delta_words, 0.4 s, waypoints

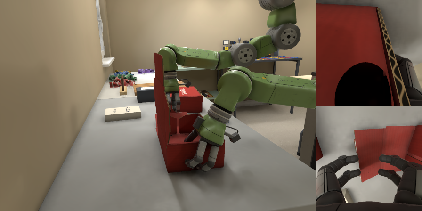R 48 300 914, 2 99 -15, 10 -15 -98, 42, tips 19 -30 130, 18 29 131, -18 29 130, -18 -29 130. L 76 331 536, -48 88 -7, 13 0 -99, 4, tips 19 13 131, 18 -7 130, -18 -8 130, -18 13 130. Base. Camera 346, -1 28 96, 100 4 0

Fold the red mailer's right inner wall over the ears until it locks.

R left 1 down 42 away 2 tipaway 0 open 1t500500500i500501500m500501500r500499500 L right 1 down 10 away 1 tipleft 1 close 4t500487491i500519486m500519486r500480487 B500500500
